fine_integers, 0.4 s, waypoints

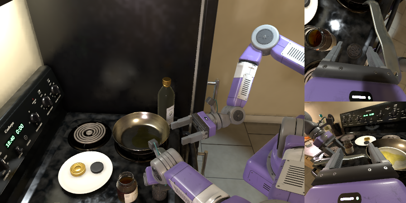R 378 254 163, 34 94 -9, 94 -34 -1, 77. L 323 402 81, 43 -26 -87, -50 -86 1, 74. Camera -84 773 786, 62 -53 -58, -65 -76 -1
37834,25393,16258,-15396,-10735,-14027,7730,32303,40157,8108,28060,-7550,7513,7410

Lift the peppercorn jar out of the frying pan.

37771,25434,16263,-15390,-10734,-14031,7730,32314,40148,6015,28104,-7435,7521,3410
